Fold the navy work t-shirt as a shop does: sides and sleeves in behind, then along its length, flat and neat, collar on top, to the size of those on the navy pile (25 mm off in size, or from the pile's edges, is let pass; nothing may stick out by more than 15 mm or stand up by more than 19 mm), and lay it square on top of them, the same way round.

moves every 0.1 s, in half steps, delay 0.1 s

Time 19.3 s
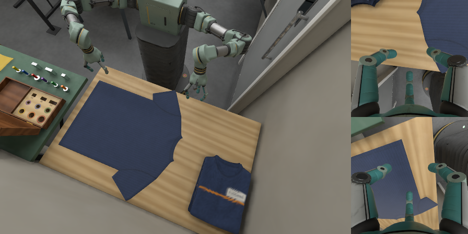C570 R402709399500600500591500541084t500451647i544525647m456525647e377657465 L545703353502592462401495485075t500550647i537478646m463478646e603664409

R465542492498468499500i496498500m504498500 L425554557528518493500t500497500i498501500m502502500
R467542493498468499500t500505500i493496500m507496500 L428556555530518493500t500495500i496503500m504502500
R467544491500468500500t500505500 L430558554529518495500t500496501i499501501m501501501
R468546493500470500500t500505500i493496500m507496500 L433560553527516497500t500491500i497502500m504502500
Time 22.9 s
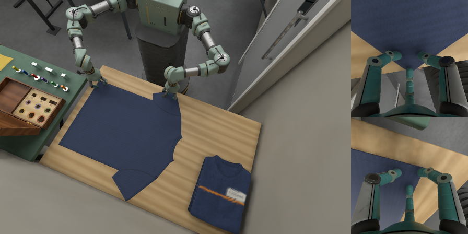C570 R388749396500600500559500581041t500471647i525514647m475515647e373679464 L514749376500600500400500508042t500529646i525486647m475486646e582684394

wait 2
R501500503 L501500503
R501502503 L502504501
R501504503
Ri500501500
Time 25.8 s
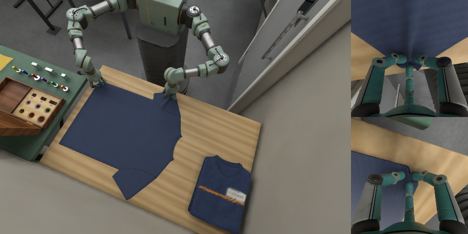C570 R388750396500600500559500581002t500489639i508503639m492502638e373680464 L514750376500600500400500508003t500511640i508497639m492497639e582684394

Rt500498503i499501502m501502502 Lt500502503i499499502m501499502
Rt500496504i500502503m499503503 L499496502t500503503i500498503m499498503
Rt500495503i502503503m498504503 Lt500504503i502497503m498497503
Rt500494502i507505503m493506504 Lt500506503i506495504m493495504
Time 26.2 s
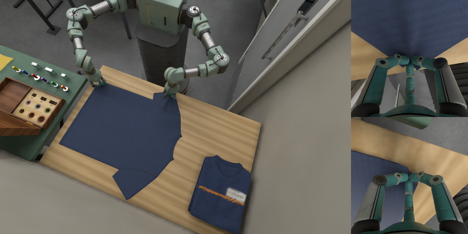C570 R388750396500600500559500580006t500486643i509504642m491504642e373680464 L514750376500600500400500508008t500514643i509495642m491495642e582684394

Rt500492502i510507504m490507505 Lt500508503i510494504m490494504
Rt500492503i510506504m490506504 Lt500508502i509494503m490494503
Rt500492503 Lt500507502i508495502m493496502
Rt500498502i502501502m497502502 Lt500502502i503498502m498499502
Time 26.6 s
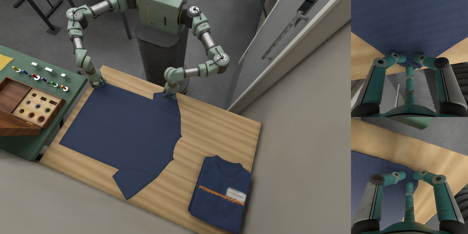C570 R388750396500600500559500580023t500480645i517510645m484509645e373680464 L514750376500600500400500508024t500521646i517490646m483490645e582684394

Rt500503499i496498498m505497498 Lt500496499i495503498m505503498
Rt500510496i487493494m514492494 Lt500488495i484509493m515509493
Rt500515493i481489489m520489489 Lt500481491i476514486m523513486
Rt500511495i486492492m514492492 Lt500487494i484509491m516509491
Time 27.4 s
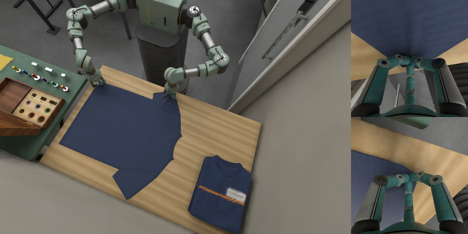C570 R388750396500600500559500581000t500492641i509503642m493501641e373680464 L514750376500600500400500508002t500510642i508497642m492497642e582684394

Rt500514492i475488482m523490483 Lt500482489i477512482m523511482
Rt500514491i475488481 Li476512482m523512482
Rm524490482 Lt500482489i476512481m524512482
Rt500514491
Lm524512481
Li475513481
Lt500481488
Ri475488481 Li475513480
Lm524513481
Rt500515491
Rm525490481
Ri475488480
Rm526489481 Lm525513480
R501496503t500515490 L501496503
R501494503m526489480 L501492503
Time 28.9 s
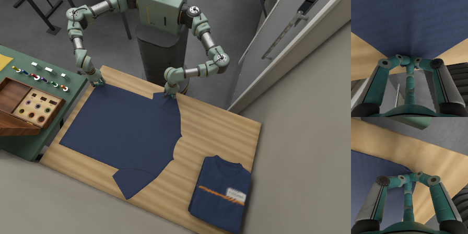C570 R388750396500600500559500581000t500494641i507502643m492500642e373680464 L514750376500600500400500508000t500509643i507497643m493497642e582684394

R501488503 L501486503
R501478503t500516490 L501476503
R501468504 L501466504
R501464504 L501462504
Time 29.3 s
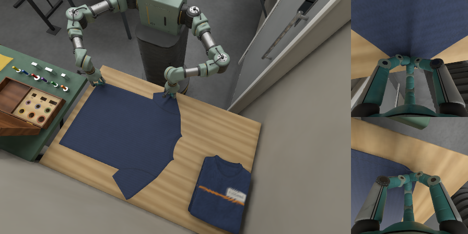C570 R388747396500600500559500581000t500494642i507502643m492501642e373678464 L514747376500600500400500508000t500509643i507497643m493497642e582683394

R501466504i474488479 L501462504
R501474503 L501470503
R499482502 L501480503
R499488502
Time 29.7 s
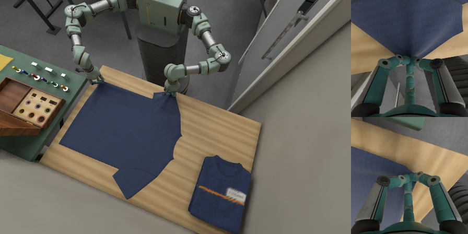C570 R388743396500600500559500580000t500494642i507502643m492501642e373676465 L514742376500600500400500508000t500509643i507497643m493497642e582680395

L501494503
hold
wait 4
R502498507 L502496507
R504496512m527489479 L502494511
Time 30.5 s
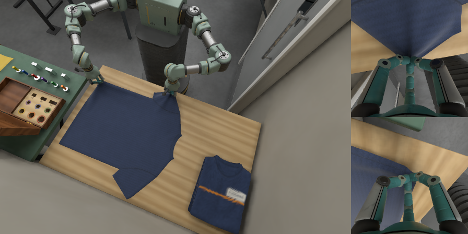C570 R388742396500600500559500581000t500494642i507502643m492501642e373675465 L514742376500600500400500508000t500509643i507497643m493497642e582680395

R509494522 L507490522503500499500
R512492532 L511488529
R515492541 L516484539505500498500
R519492549 L516484544505500498500
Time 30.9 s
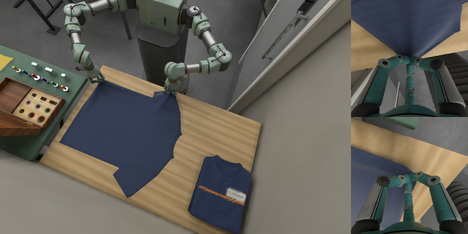C570 R390742400500600500559500581000t500494642i507502643m492501642e370675468 L516740381501600501400500508000t500509643i507497643m493497642e584679396

R520490552 L517482548507500498500
R520490552 L519482549507500498500
R520490552 L519482549507500498500
R520492553 L521484550508500496500
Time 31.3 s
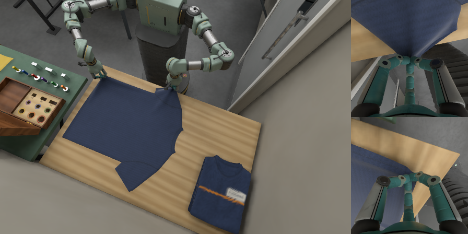C570 R393741409500600500559501580000t500494642i507502643m492501642e367674474 L519738388502600505400501508000t500509643i507497643m493497642e587678397

R520492553 L519484549
R520492553 L519486549506500496500
R520492553 L519486549507500498500
R520492553 L518486551508500496500
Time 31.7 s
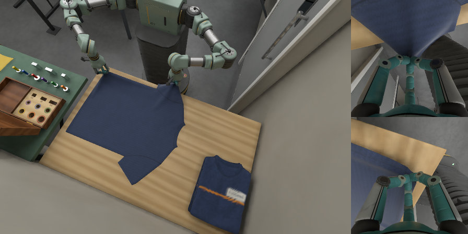C570 R397740417500600500559501580000t500494642i507502643m492501642e364674480 L522736396504600509400503508000t500509643i507497643m493497642e590677398

R520494552 L518486551507500498500
R522494552 L518488551508500496500
R522494552 L521488550510500497500
R520492553 L521488550510500497500
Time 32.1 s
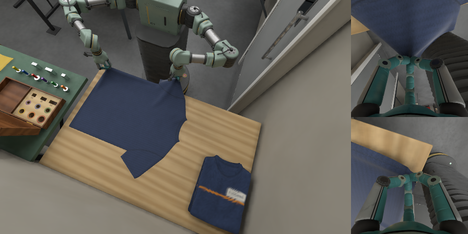C570 R400739426500600500559501581000t500494642i507502643m492501642e362674485 L525734405505599513400504508000t500509643i507497643m493497642e592677400

R520492553 L519488549510500497500
R520494553 L518490551508500496500
R520494552 L518490551510500497500
R520494552 L521492550510500497500
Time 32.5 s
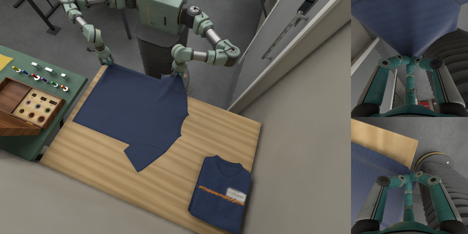C570 R403738434500600500559501580000t500494642i507502643m492501642e360674489 L528732413507598518401506508000t500509643i507497643m493497642e594677401

R519494549 L518492546510500497500
R516496544 L515492541
R512496534 L512494532505500498500
R509498522 L509496522
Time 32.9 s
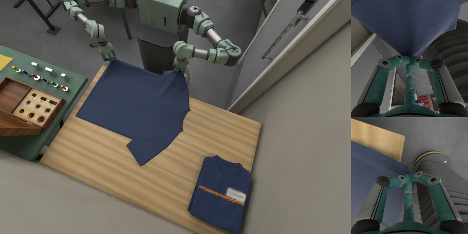C570 R406738441500600499559501581000t500494642i507502643m492501642e359674493 L531731420508597522401507509000t500509643i507497643m493497642e596677402

R506498513
hold
L501496504
hold
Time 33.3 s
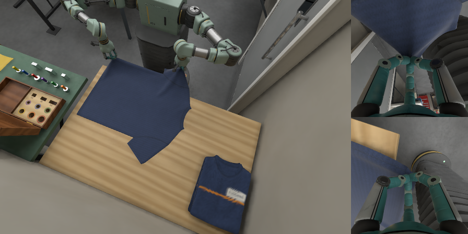C570 R407738443500600500559500580000t500494642i507502643m492501642e359674494 L532731421509597523401507509000t500509643i507497643m493497642e596677402

hold
L501498503
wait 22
R500496500 L499494497
R499494497 L496488492
R496492492503500499500 L491478482
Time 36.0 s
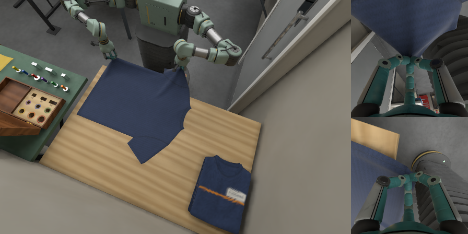C570 R407738442500600500559500581000t500494642i507502643m492501642e359674494 L531730421509597523401507509000t500509643i507497643m493497642e596677402

R493490485505500498500 L487468470497500501500
R490490480505500498500 L483458458496500501500
R488488475507500498500 L479452446495500502500
R488488473508500496500i474487479 L474450440495500502500
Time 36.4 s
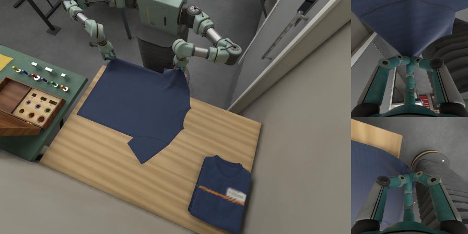C570 R405736439501600503559497580000t500494642i507502643m492501642e359673491 L529725414508597521401507508000t500509643i507497643m493497642e594673401

R488486473508500496500 L472450435495500502500
R488486473508500496500 L472452435493500502500
R488486475510500497500 L474454436
R488488475510500497500 L475456438493500502500
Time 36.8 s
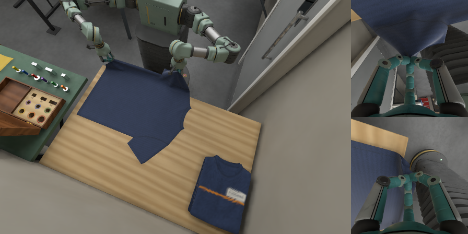C570 R403735435504600508559492580000t500494642i507502643m492501642e361672488 L524717403507598518400506508000t500509643i507497643m493497642e589668399

R490488475510500497500 L473458438
R490488475508500496500 L474460436493500502500
R490488475508500496500 L472464435
R488490475508500496500 L471468433493500502500
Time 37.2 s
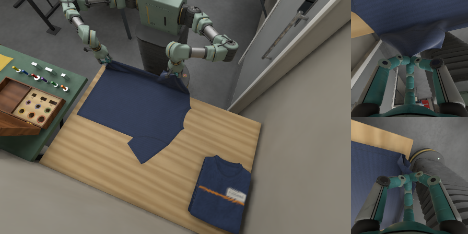C570 R401733430506599513559486579000t500494642i507502643m492501642e363670484 L519711392506599515400505508000t500509643i507497643m493497642e584662398

R488492475510500497500 L469476430493500502500
R488496475509500499500 L470484428492500504500
R488498475510500497500 L471494426
R488500473508500496500 L471504426495500502500
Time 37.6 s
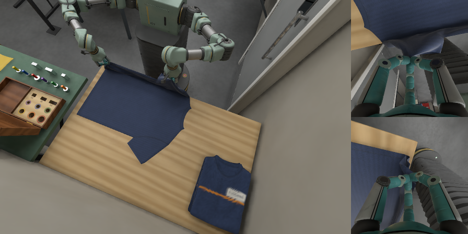C570 R399732426507598519559481579000t500494642i507502643m492501642e365669479 L514708380505599513400504508000t500509643i507497643m493497642e577659396

R488504475508500496500 L470512428493500502500
R490508475510500497500 L471522431493500502500
R489510477509500499500 L472528433493500502500
R491510478510500497500 L474534436493500502500
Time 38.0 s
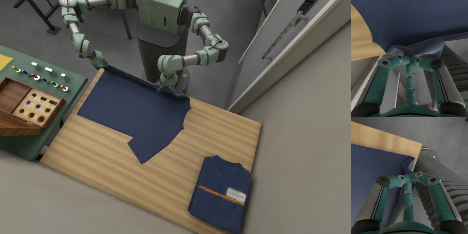C570 R397734421510597524558475577000t500494642i507502643m492501642e368669474 L509711367504599510400503508000t500509643i507497643m493497642e569660393

R490512480508500496500 L473538438493500502500
R490512480508500496500 L474540440493500502500
R491514478507500498500 L474542440494500504500
R490514480507500498500 L475546443494500504500
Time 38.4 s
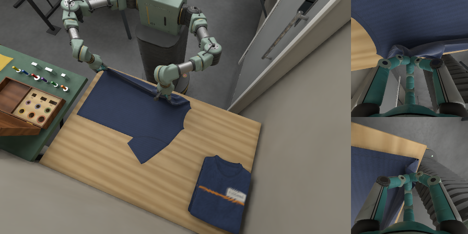C570 R395736417512595529558470576000t500494642i507502643m492501642e371670469 L504718356503600507400502508000t500509643i507497643m493497642e562664391

R490516480510500497500 L477548443492500504500
R490516480510500497500 L477552443
R492516480510500497500 L477556443493500502500
R492518480508500496500 L478560448493500502500
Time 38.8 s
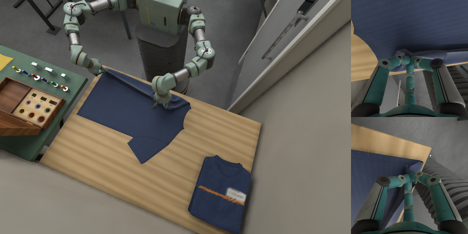C570 R393739414513593534557465574000t500494642i507502643m492501642e375672463 L500727346501600504400501507000t500509643i507497643m493497642e554669389

R491518482508500496500 L480562455
R493518485 L485556465495500502500
R495514490504500499500 L488548473495500502500
R498510495504500499500 L493536483
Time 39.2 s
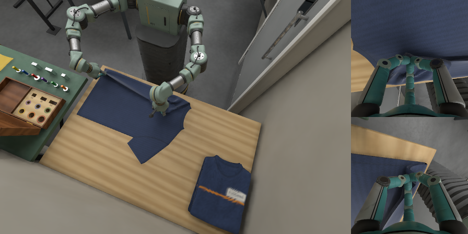C570 R392743411515591538556461573000t500494642i507502643m492501642e378674458 L497737339500600501400500508000t500509643i507497643m493497642e548676388

R499504497 L496524492
R500502500
hold
L501498503
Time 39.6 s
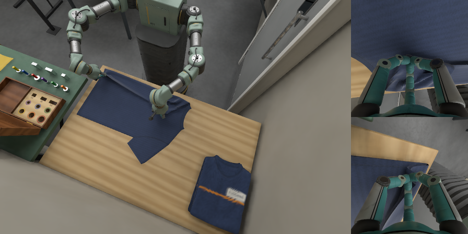C570 R392743410515591539556460572000t500494642i507502643m492501642e379675457 L496741338500600500400500507000t500509643i507497643m493497642e547678388

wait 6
R501498503 L504500501
R502500501 L506504500
R501504498 L511510498
R502508494 L514516496
R502510494 L518520496
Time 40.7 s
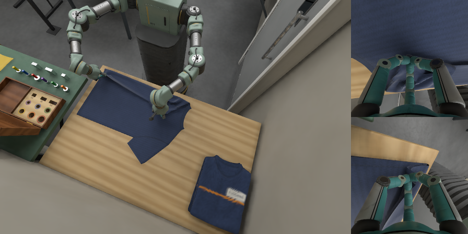C570 R392744410515591539556460572000t500494642i507502643m492501642e380676456 L497742337500600500400500508000t500509643i507497643m493497642e547679388

R502510494 L518520496
R501506496 L517516495
R501502498 L511510498
R500500500
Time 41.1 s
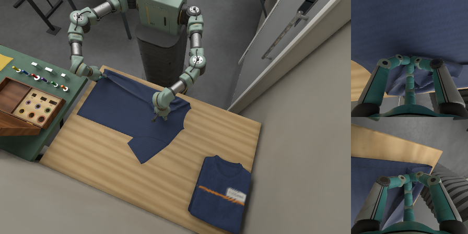C570 R392746408515591539556459572000t500494642i507502643m492501642e381677455 L500746336500600500400500507000t500509643i507497643m493497642e548681388

hold
R501498503
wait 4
Rt500513491i477489482m524490482 Lt500483489i477511482m522511483
Rt500503498i489496493m512497493 Lt500495497i490504494m509504494
Rt500491504i504505502m497506502 Lt500508502i506495502m493495502
Rt500486505i510508504m491509504 Lt500513503i512491504m487491504
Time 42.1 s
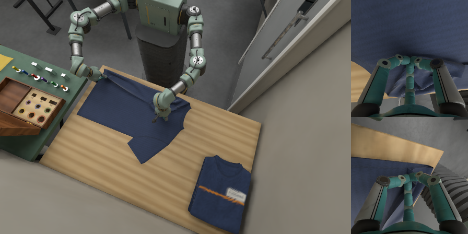C570 R392746408515591539556460572003t500490643i508504644m491503643e381677455 L500746336500600500400500507005t500512644i509496643m491496643e549681388

Ri511509504m490510504 Lt500515503i514490504m486490504
Lt500509502i510493503m490493503
Ri504502500m496503501 Lt500503501i504498501m496497501
Ri501500500m499500500
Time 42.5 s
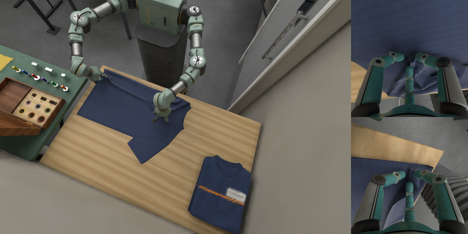C570 R391746408515591539556460572025t500480647i518511647m482511647e381677455 L500746336500600500400500507031t500524647i520488647m480488646e549681388

R501494503t500498500i501500500m499500500 L501494503t500501500i501499500m499499500
R500490500497500501500 L500490500i501499500
R499478496493500502500t500492500i506503500m494504500 L499478497t500506500i506497500m494497500
R497464490485500505500 L496466494t500506500
R495450485480500508500t500493500i506504500m494504500 L496452492497500501500t500507500i507496500m493496500
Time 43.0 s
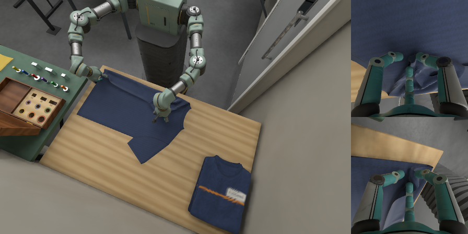C570 R391744407515592537556461573032t500476647i521512647m480512647e380675456 L500745335500600500400500507037t500527647i523487647m477487646e548680388

R492438480476500509500t500495500i505503500m495503500 L497442497495500502500t500505500
R491432476473500510500 L502436501490500503500
R490430473473500510500 L502432505488500504500
R491430471473500512500 L502432507485500505500
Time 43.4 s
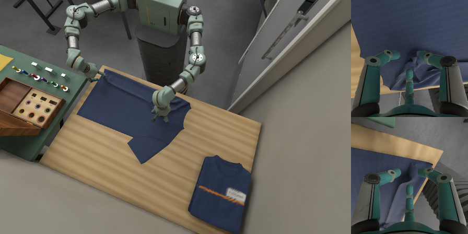C570 R390735403510597524558475577044t500469647i526515647m474515647e378669460 L500735334499600497400499508050t500533647i528484647m472484646e550674388

R491430471473500512500 L499432510485500505500
R493434472473500510500 L498436512485500505500
R492438474473500510500 L497438514485500505500
R493450478478500507500 L499450515488500504500
